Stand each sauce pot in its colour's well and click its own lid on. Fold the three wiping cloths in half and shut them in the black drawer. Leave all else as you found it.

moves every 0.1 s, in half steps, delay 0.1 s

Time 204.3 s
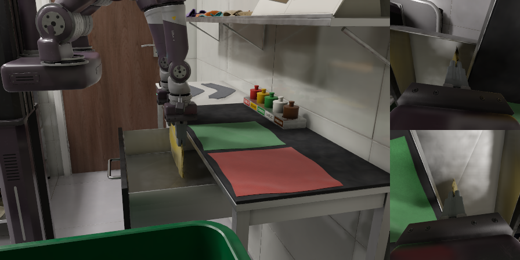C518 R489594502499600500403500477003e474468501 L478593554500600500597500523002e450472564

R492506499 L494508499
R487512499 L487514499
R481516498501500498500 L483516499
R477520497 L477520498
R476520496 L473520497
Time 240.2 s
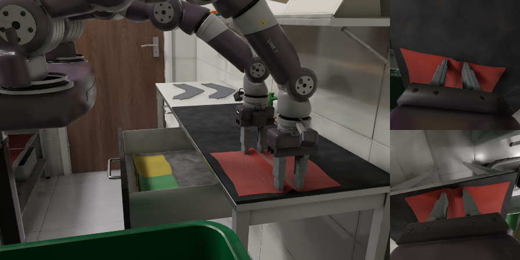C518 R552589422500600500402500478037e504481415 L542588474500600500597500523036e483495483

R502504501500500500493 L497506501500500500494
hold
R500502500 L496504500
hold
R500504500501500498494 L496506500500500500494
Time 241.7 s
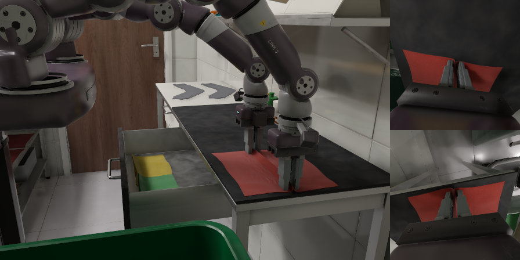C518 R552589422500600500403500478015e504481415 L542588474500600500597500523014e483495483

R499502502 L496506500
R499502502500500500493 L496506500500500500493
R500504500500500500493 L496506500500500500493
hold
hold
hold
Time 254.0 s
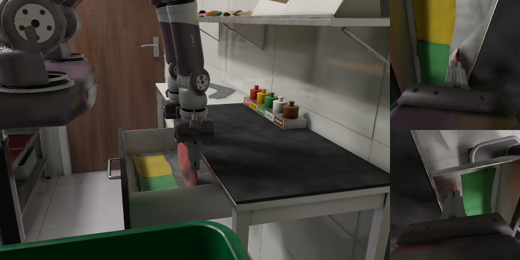C518 R499594457500600499403500477003e483469445 L488593509499600500597501523002e468469505

R480518496 L480518496
R478518495 L476518494
R475518493 L476518494501500498500
R475518493 L475518493
R476518494 L475516493
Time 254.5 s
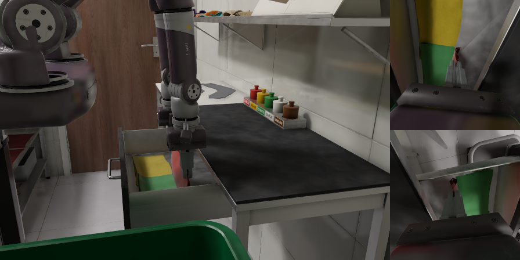C518 R494599456500600500403500477003e483473446 L483599508500600500597500523002e469472505

R476518494 L475516493
R475518493e500510504 L476518494e490518498
R475518493e506516516 L476518494e482520496
R474518495e509516519 L476516494e480518496
R476518496500500500500e505508513 L476516494e482518496
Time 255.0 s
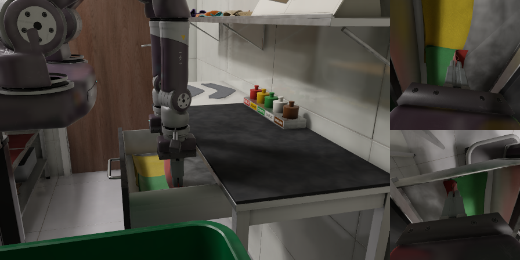C518 R488604454500600500403500477003e482477449 L477604506500600500597500523002e467477505

R476520494 L476520494
R476520494 L478518495
R478520495 L478518495
R478520495 L476520494
R476520494 L476520494
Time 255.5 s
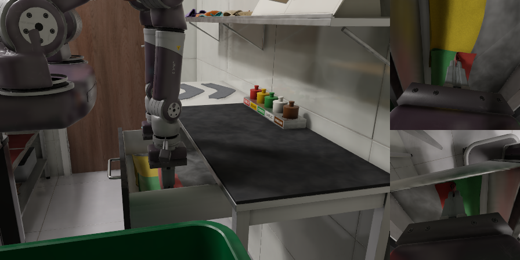C518 R482610453500600500403500477003e482482453 L471609505500600500597500523002e464482504

R478520495 L476518494
R476520494 L476518494
R476518494 L476518494
R475514493502500501500 L475514493
R472508494 L475508493
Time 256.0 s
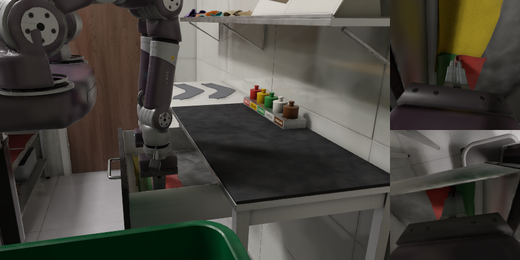C518 R476616452500600500403500477003e480488455 L465615504500600500597500523002e464487503

R472504494 L472504494
R475502493 L476502494
R481502494 L481500494
R486500496 L489500495
L495498498
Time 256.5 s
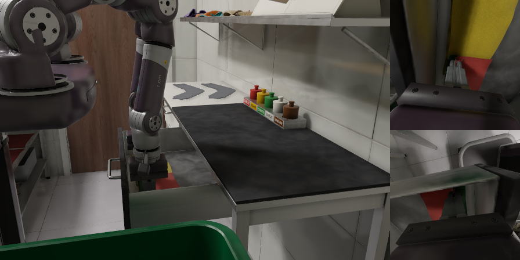C518 R470617450500600500403500477003e478490458 L459616502500600500597500523002e463489503

hold
hold
hold
R499500497500500500517 L498500499500500500517
hold
hold
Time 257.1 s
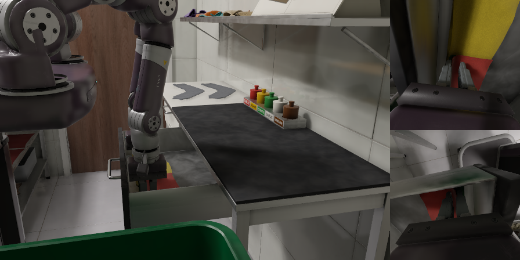C518 R470617450500600500403500477020e477490458 L459616502500600500597500523019e463489503

R500498500
hold
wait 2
R498490499 L499490497
R498480499 L499478497
R498468499498500499500 L500466500
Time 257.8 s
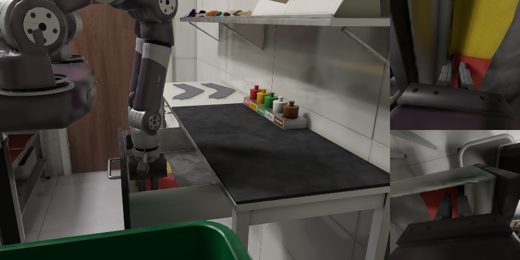C518 R470616450500600501403500477020e477490458 L459615502500600500597500523019e463488502

R498456499 L500456500
R502448501 L503448499
R506444501 L504444500
R507444499 L506442501
R506444501 L508444501
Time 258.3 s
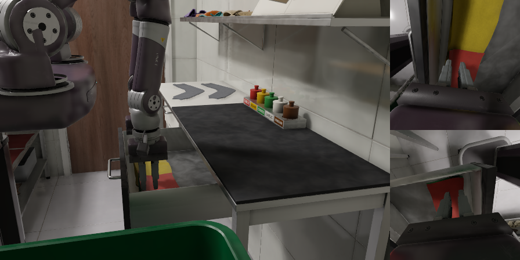C518 R471603450500600500403500477020e475478456 L460602502501600500597500523019e460476502

R506448501 L506448501
R506454501 L506452501
R504466500 L504466500
R502478501 L502478501
R500490500 L500488500
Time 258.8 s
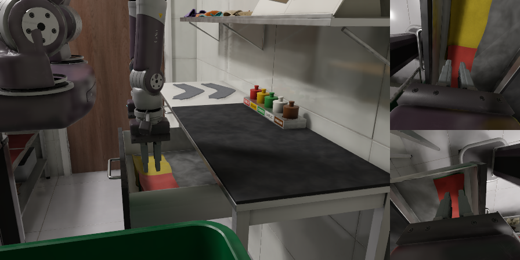C518 R472592451500600500403500477020e473465451 L462590503500600500597500523019e455464502

hold
hold
B499500500
B493500500
B480500500
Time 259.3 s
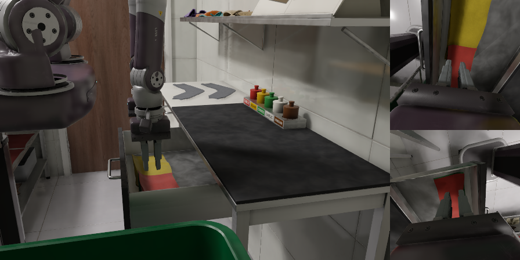C518 R472591451500600500403500477020e472463451 L462590503500600500597500523019e455463502

R495496498 B466500500
Re499500497 Le525500502 B454500500
B445500500
B440500501
B439500501
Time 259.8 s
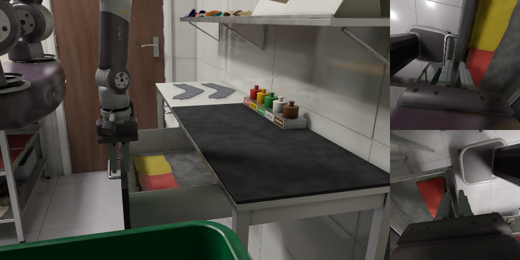C518 R450591446500600500403500477020e453463446 L439589498500600500597500523019e439462498

B442500500
B448500500
B458500500
B470500500
B485500500
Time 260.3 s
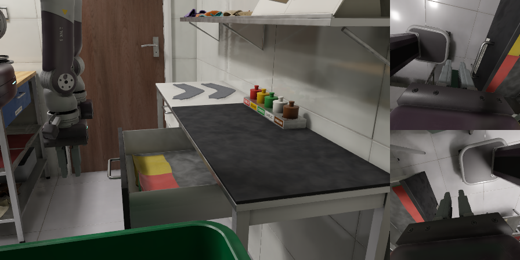C518 R423590439501600500403500477020e425463439 L412589491501600500597499523019e410463491

hold
hold
hold
hold
hold
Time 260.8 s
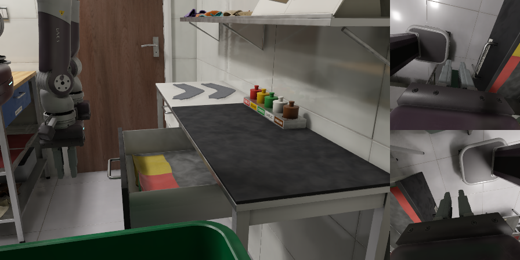C518 R422591439500600500403500477020e421463438 L412590491500600500597500523019e407463490

L499500497501500494500
L507506499502500490503
L513512501503500484500
L517516501504500476500
L522518501504500471500
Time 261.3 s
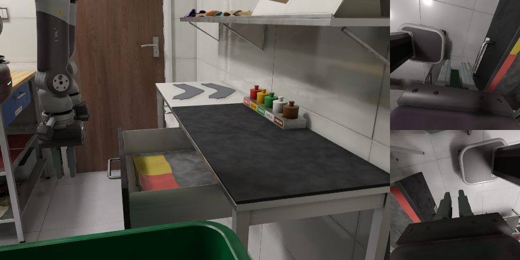C518 R422591439500600500403500477020e421463438 L413592491509600501597491523022e406464490

L522518501505500469503
L522518501506500468500
L522518501507500468500
L519518502507500468500
L519518502507500468504
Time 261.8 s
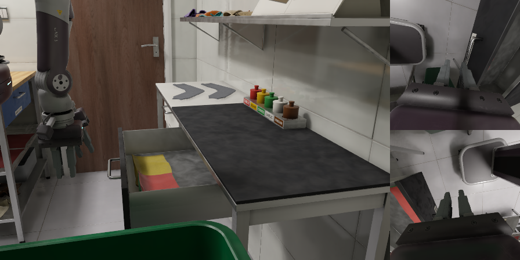C518 R422591439500600500403500477020e421463438 L419597492537593507590463522025e407474489

L522516501508500466500
L522516501508500466500
Re502500501 L519516502507500468500e509568489
Re504500502 L519516502507500468503e516572488
L521518503509498469500
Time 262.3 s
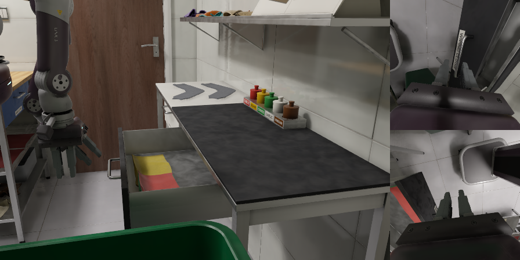C518 R422591439500600500403500477020e421463438 L425602493562578513576437518032e408489486

L525520502508498471500
L532526506507500479500
L538534508503500488500
Re502500501 L534530506e519534511
L524520506
